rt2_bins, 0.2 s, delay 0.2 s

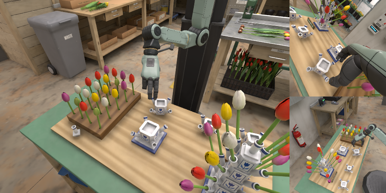R 468 -105 949, 1 -1 -100, 95 33 1, 75, tips 20 9 149, 30 103 150, 8 103 150, -13 48 80. Camera 1029 113 1431, -68 -32 -66, -41 91 -2

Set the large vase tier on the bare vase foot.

0 128 136 121 128 128 130 87 128 128 128 128 128 128 128 128 128 128 128 128
